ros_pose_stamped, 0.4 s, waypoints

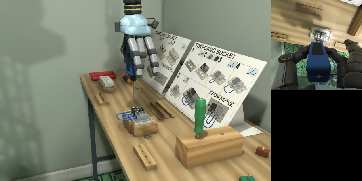R 528 -28 231, -1 -3 -100, -35 -94 3, 35, tips 0 -30 175, 30 94 176, 0 29 177, -30 95 176. Camera -110 -606 459, 70 62 -35, 66 -75 0
pose: {position: {x: 0.5283, y: -0.0276, z: 0.2312}, orientation: {x: 0.984, y: -0.176, z: -0.003, w: 0.014}}
gripper: {position: 0.0351}
thumb: {thumb_x: 0.0000, thumb_y: -0.0296, thumb_z: 0.1746}
index: {index_x: 0.0303, index_y: 0.0945, index_z: 0.1758}
middle: {middle_x: 0.0000, middle_y: 0.0288, middle_z: 0.1773}
ring: {ring_x: -0.0303, ring_y: 0.0946, ring_z: 0.1761}

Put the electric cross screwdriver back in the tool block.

pose: {position: {x: 0.5301, y: -0.0367, z: 0.2380}, orientation: {x: 0.984, y: -0.176, z: -0.004, w: 0.014}}
gripper: {position: 0.0202}
thumb: {thumb_x: 0.0000, thumb_y: -0.0051, thumb_z: 0.1660}
index: {index_x: 0.0303, index_y: 0.0946, index_z: 0.1758}
middle: {middle_x: 0.0000, middle_y: -0.0118, middle_z: 0.1594}
ring: {ring_x: -0.0303, ring_y: 0.0943, ring_z: 0.1762}
